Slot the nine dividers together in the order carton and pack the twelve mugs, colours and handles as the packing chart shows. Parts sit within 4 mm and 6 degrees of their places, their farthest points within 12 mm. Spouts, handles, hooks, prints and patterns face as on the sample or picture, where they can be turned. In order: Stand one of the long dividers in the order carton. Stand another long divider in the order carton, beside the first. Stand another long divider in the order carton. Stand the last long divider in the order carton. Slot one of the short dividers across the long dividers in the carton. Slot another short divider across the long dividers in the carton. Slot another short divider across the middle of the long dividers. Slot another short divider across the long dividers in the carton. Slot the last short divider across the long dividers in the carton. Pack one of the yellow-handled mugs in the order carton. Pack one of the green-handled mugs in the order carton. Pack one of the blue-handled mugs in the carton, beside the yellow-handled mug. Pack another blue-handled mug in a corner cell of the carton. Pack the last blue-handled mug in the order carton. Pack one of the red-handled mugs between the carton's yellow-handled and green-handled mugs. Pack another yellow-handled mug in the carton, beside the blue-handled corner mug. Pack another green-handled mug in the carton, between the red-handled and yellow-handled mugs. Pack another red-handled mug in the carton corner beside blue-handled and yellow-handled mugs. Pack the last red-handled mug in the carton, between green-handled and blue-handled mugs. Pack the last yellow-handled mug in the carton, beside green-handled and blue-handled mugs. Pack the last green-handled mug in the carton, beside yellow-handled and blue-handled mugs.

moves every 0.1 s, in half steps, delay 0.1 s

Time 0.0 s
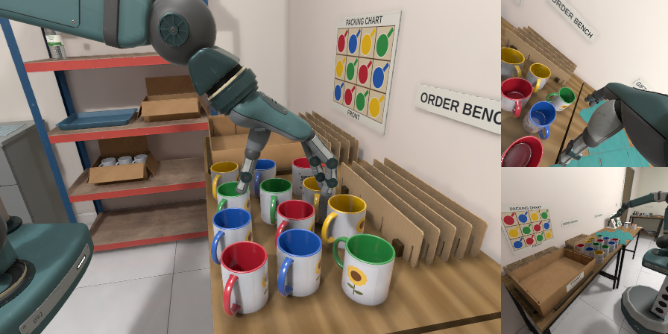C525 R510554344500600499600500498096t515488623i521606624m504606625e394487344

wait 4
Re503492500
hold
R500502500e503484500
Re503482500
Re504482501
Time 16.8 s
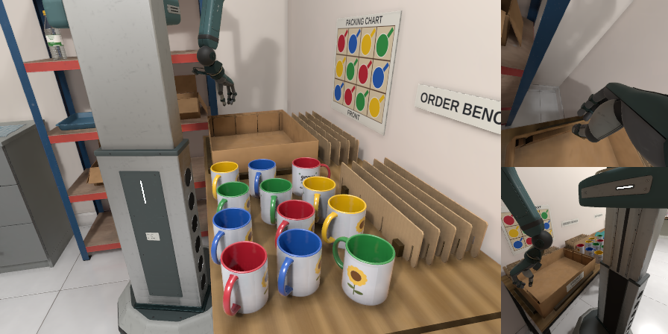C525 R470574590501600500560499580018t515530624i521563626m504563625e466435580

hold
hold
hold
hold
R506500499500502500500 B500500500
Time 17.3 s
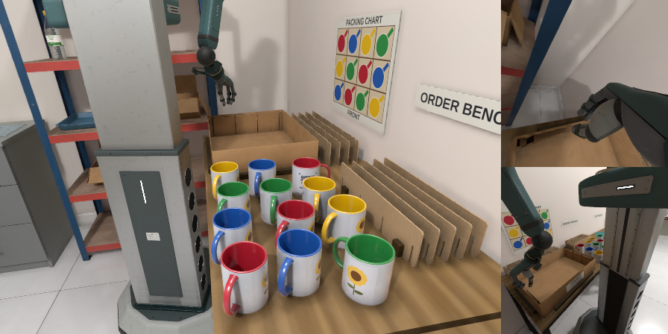C525 R469574591501600500560499580018t515530624i521563626m504563625e466435581

R516502499500504500500
R536502499500508500500
R555504496500514500500
R572506491500518500500
R580506487500518500500
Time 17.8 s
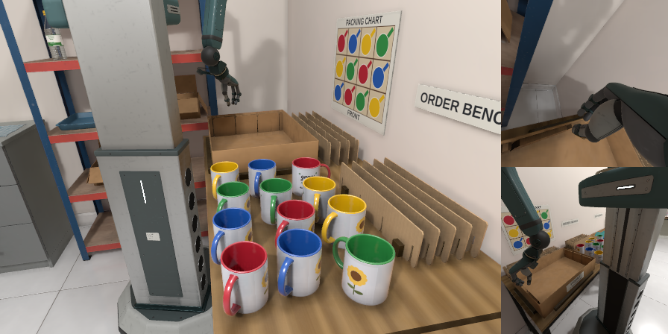C525 R478575590501600500566499575018t515530624i521563626m504563625e472435575

R583506482500520500500
R585506476500520500500
R586506471500520500500
R587506467500520500500
R587506463501520498500
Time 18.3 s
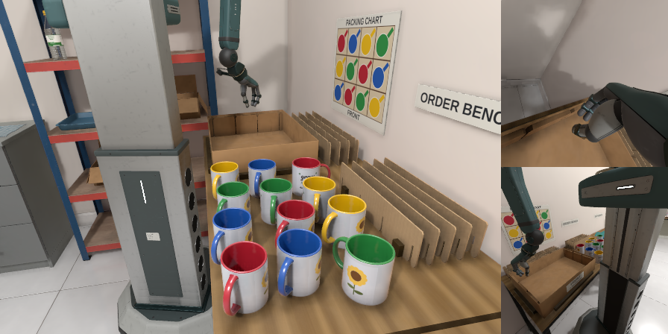C525 R498577586500600500578500563018t515530624i521563626m504563625e481436567

R585506459501520498500
R585508453500520500500
R584508447500520500500
R582506444500520500500
R581506441500520500500
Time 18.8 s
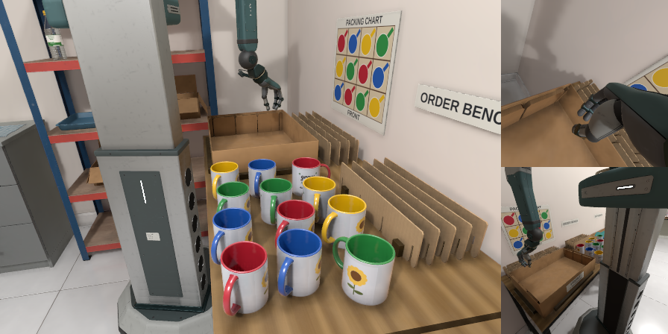C525 R524579574500600501589500545018t515530624i521563626m504563625e491439551

R579506434501520498500
R577506430501520498500
R575506426500520500500
R573506422500520500500
R564506423500518500500
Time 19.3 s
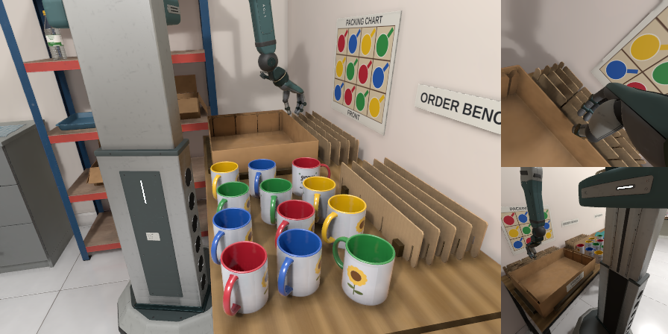C525 R545581556500600501596500527018t515530624i521563626m504563625e497444536

R553504432498516499500
R535502453500510497500
R517502473
R507500488500502500500
hold
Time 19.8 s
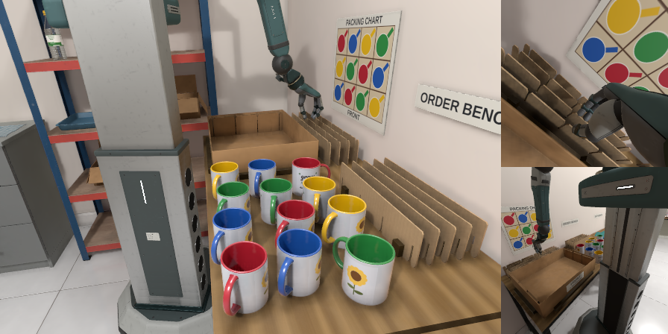C525 R555582544501600501599499517018t515530624i521563626m504563625e499446529

hold
hold
R500520500
R500538500
R500542500
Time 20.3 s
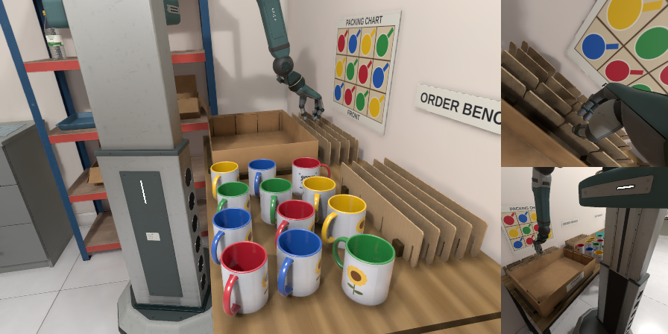C525 R556585543500600501599500516018t515530624i521563626m504563625e499448529

R500538500500500500500
R500530500
R500522500
hold
Rt500506500i500494500m500496501
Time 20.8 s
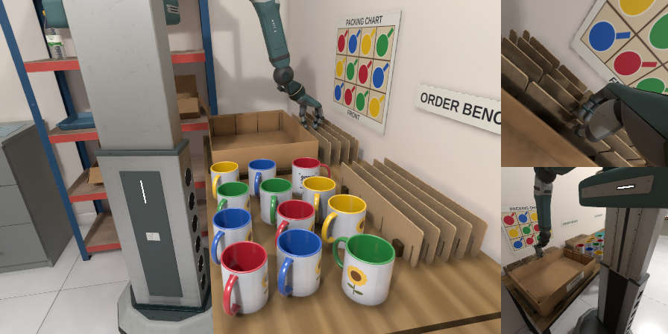C525 R556592543501600501599498517017t515530624i521563626m504562625e498457529

Rm500497501
Ri500493500m500497501
Rt500505500i500493500m500497501
Rt500505500i500493500m500496501
R494512501t500505500m500496500
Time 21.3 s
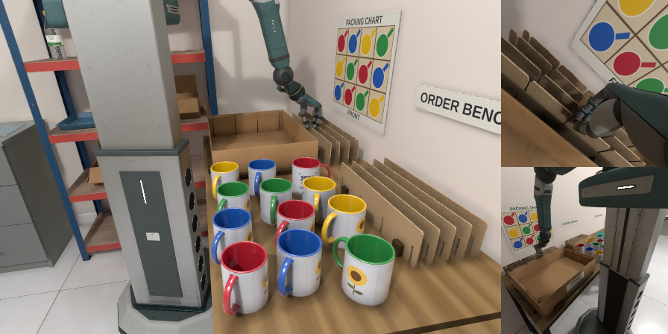C525 R557591543502600501599498517004t515537625i521555626m505558625e498457529

Rt500500499m500494500
Rt500500499m500494499
Rt500504499i500495498m500500499
Rt502518494i499487495m500498497
Rt504532487i498479491m500494496
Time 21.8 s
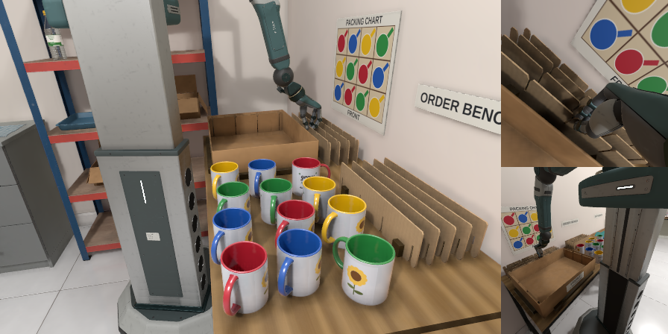C525 R556593543501600501599499516000t515538624i522551626m504553624e498458529

Rt505539479i496473486m500489494
R499494502i496472485
R499484502
R500456500
R498428499
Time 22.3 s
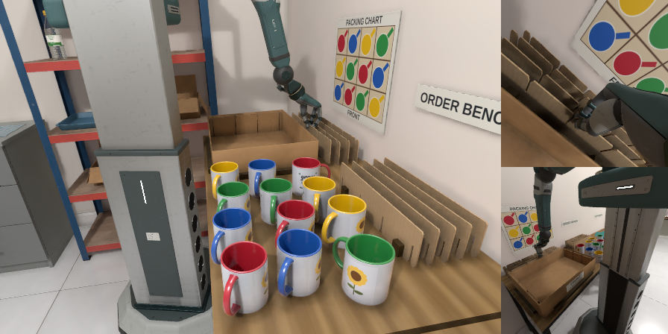C525 R556590543500600501599499516000t515540624i521551626m503552624e498456529

R500406500
R499398502
R496408502
R490428500
R462458494501500498500
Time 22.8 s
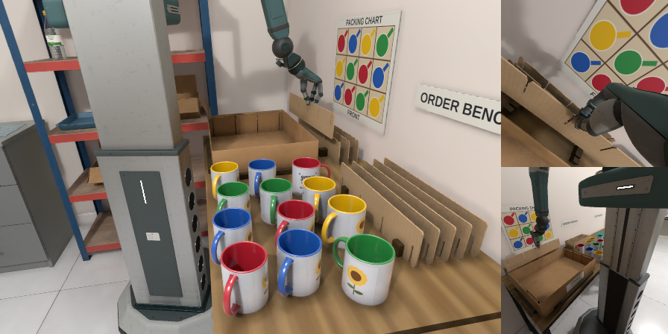C525 R555566543501600501599499516000t514540624i521551626m503552624e497433529

R427484488502500494500
R422496487500500493500
R442500492
R468502496501500498500
R488502499500500500500
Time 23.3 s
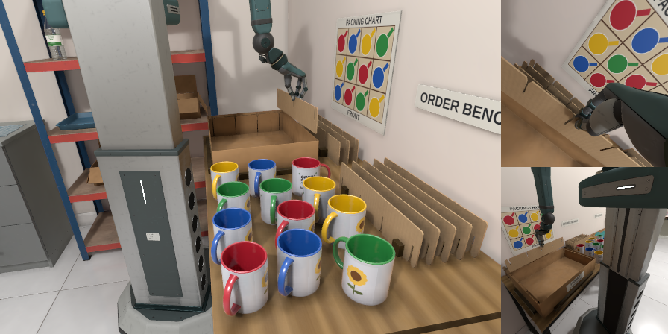C525 R540562540505600502598495516000t514540624i521551626m503552624e495424528

hold
hold
R501502498503504500500
R501504498504508501500
hold
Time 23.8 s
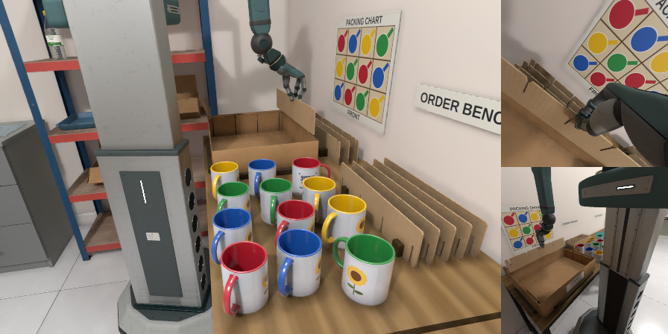C525 R539562540505600503599495514000t514540624i521551626m503552624e495424528

R502500501502502501500
R500500500
R500500500
R500502500
R500508500
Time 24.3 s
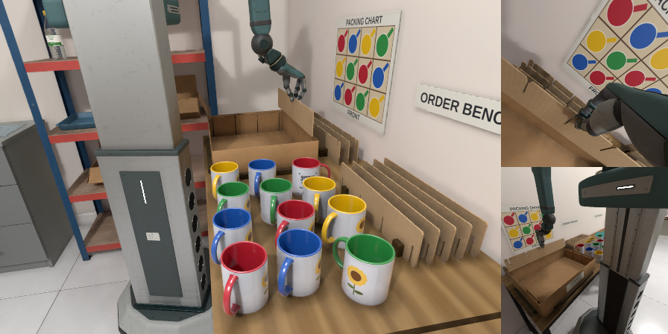C525 R539563540504600504599495513000t514540624i521551626m503552624e496425528

R500516500
R500522500
R500526500
R500528500
R500528500
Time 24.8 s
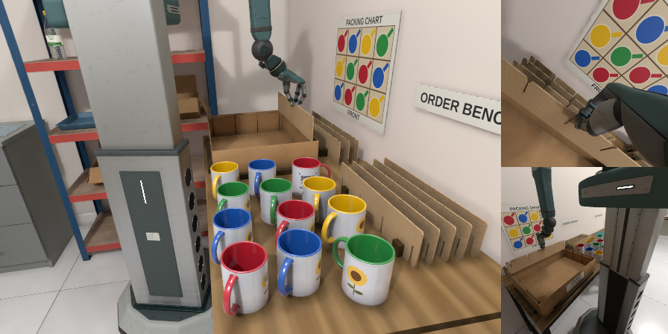C525 R540568540504600504599495513000t514540624i521551626m503552624e497429528

R500522500
R500512503498498499500
hold
R500500500
Rt506537480i497472485m502489494
hold
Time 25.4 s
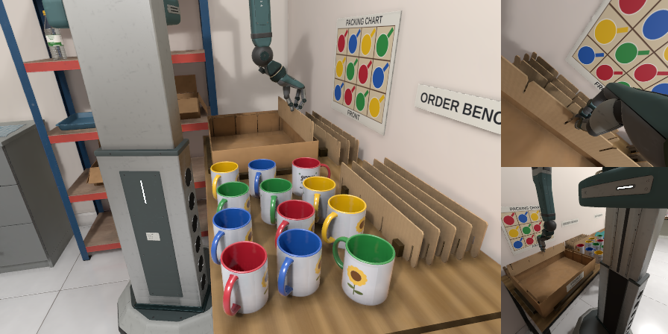C525 R540572540505600504599495514000t514540624i521551626m503552624e498434528

hold
R499502502
R497506500
R498514499
R500522500
R500534500
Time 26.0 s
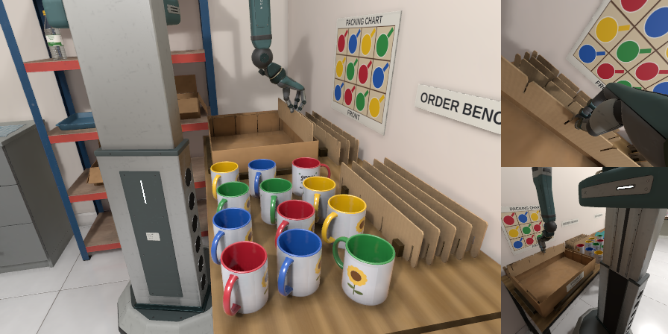C525 R539575540505600504599495514000t514540624i521551626m503552624e498437528

R500544500
R500546500
R500542500
R500528500
R500514500
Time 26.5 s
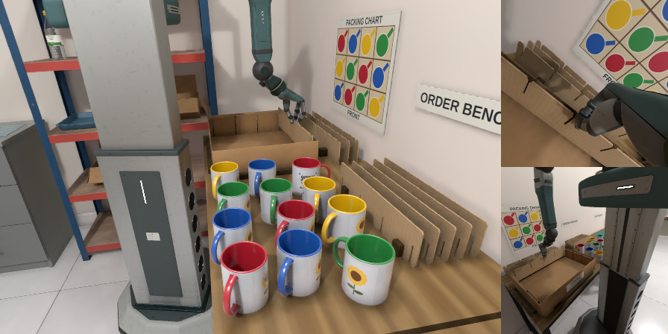C525 R539586540504600504599495514000t514540624i521551626m503552624e499446529

R500506500
hold
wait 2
R497498500t502520492i499485494m501494497
R496498499t499500500i500499500m500499500
R497500500t500498500i499502500m500502500
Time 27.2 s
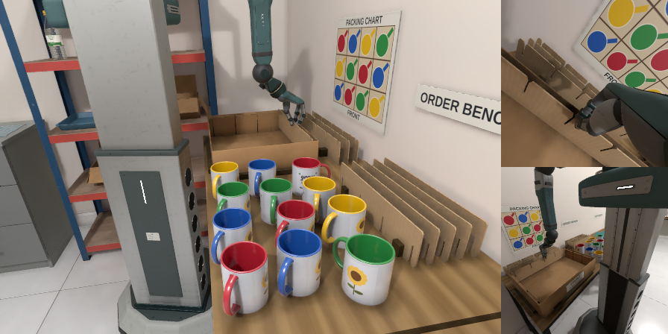C525 R539587540505600504599495514000t515539625i525551626m503552624e499448529

Rt499497499i496507501m500505500
Rt499496499i499511501m500508500
Rt500496500i499509499m500506501
Rt500498500i500511499m500506502
Rt501500500i500506499m501504502
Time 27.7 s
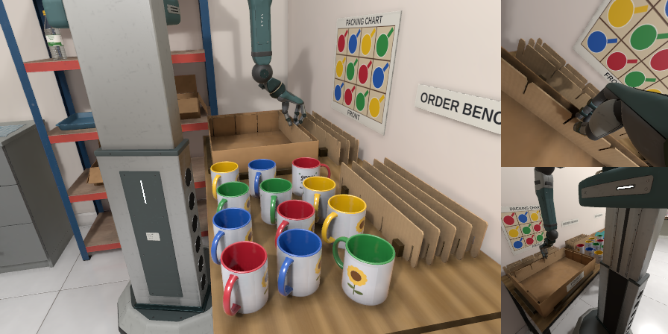C525 R539587540505600504599495514010t515533624i521558627m503558624e499448529

R500498500t500499500i500503500m501506502
R499482502m502507501
R498468503t500499500i500500499m502506501
R486482509500498500500m501500500
R473504513500496500500m500497500
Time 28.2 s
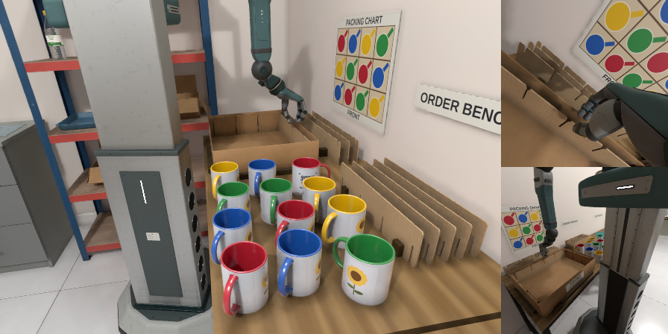C525 R538583541505600504599495514016t515533624i521561625m505565626e499444529

R480512510
R494512505m499498499
R499518502
R500522500
R500520500
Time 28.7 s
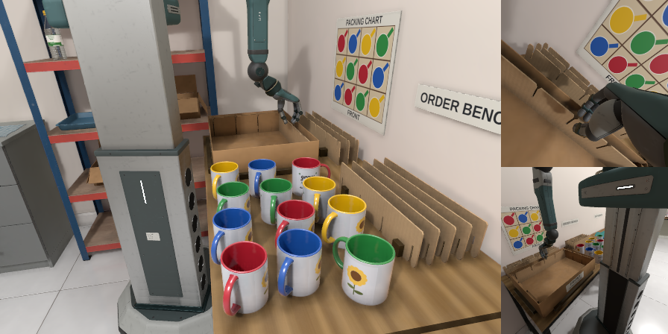C525 R535586542505600504599495516014t515533624i521562625m504562625e498447530

R500512500
R500498500
R500488500m500500501
R500476500
R500470500
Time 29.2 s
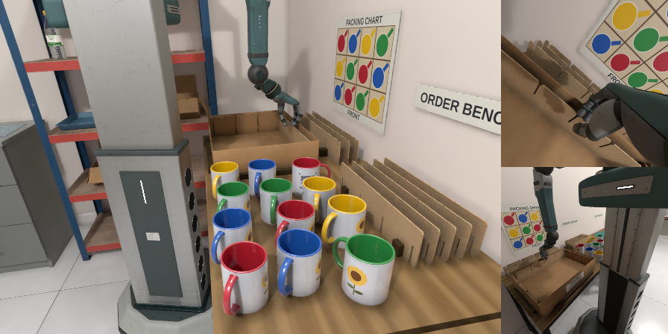C525 R535587542505600504599495516014t515533624i521562625m504562625e498448530

R500478500
hold
hold
hold
R506478502t500498500i500502501m500502500
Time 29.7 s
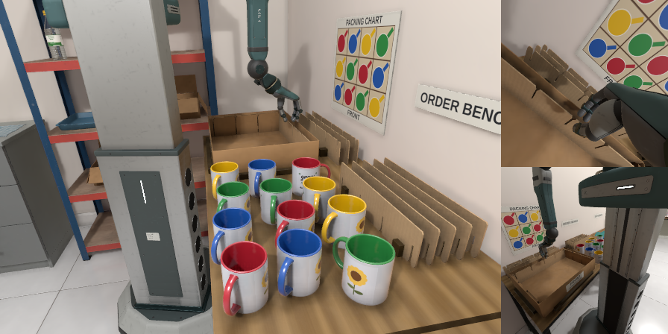C525 R535583542505600504599495516014t515533624i521562625m504561625e498444530

R516460502
R538474503499500502500
R561498505498498503500
R582510506496498505500
R592514506496500505500
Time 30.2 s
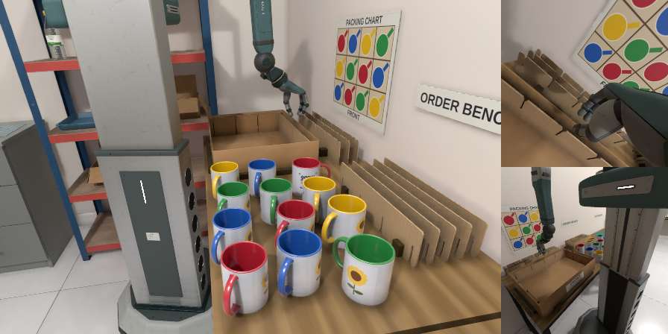C525 R543578543504600503599496516018t515531624i521563626m504563625e498440530

R586512504498500503500
R570510502498500503500
R546506502
R523504502
R509502502
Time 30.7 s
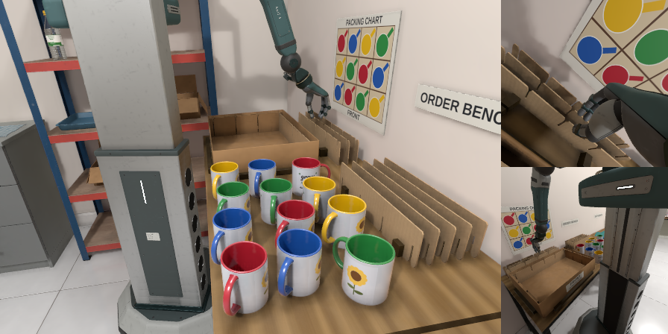C525 R564582545499600501599501517018t515531624i521564626m504563625e499450529

hold
hold
hold
R500518500
R498536499
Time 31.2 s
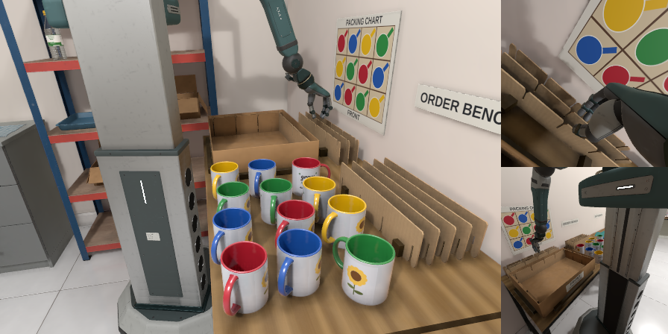C525 R564582545500600501599500517018t515531624i521564626m504563625e499450529

R498544499
R500540500
R500530500
R500520500
R497512500
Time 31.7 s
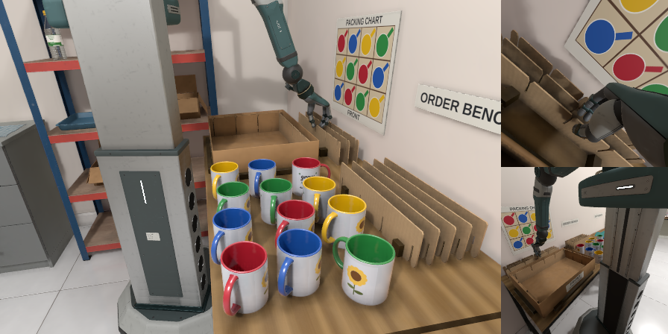C525 R564591545500600501599500516018t515531624i521564626m504563625e498460529

Rt500505500i500493500m500496501
hold
Rt500505500i500493499m500497501
Rt500504500i500493499m500496500
Rt500504500i500494500m500495500
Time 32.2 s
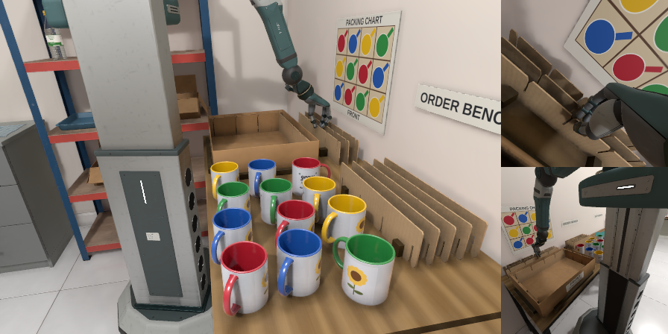C525 R565591545502600501599498517008t515535624i521557626m504559625e498461528

R494512501t500504500i500495500
Rt500501500m500495500
Rt500499500i500499500m500494500
Rt500502499i500497499m500500499
Rt502517494i499489495m500497497
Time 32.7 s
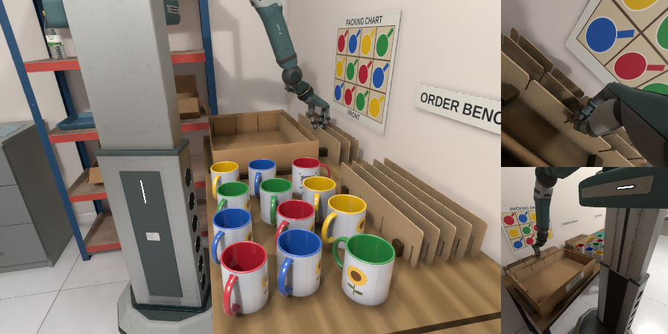C525 R564593544501600501599499517001t515537625i521552626m504553626e498461528

Rt504530486i498480490m500494495
Rt505538480i497474486m501490494
hold
Rt505535481
Ri497473485m500490495
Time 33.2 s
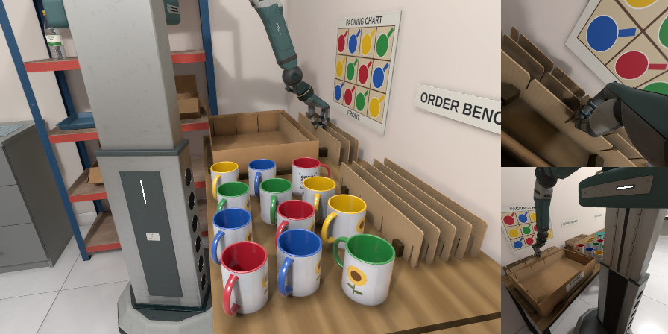C525 R564593545500600501599500516000t515540624i521552626m505553624e498461528

hold
hold
R499494502
R499482502
R500456500
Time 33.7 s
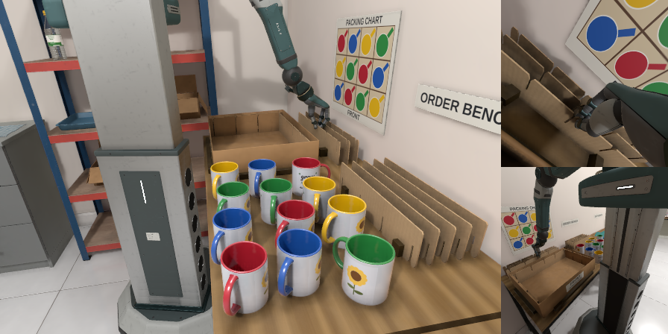C525 R564592545500600501599500516000t515540624i521552626m505552624e498460529

R500430500
R500412500
R500406503
R500410503
R497424500
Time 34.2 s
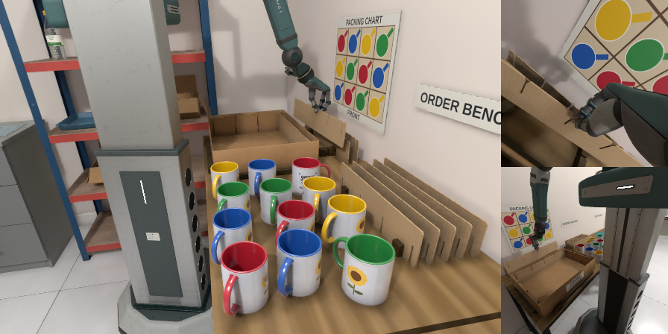C525 R564574545500600501599499516000t515540624i521551626m505553624e499442529

R487452498
R468476496500500500500
R439492492
R414498489501500498500
R396500485
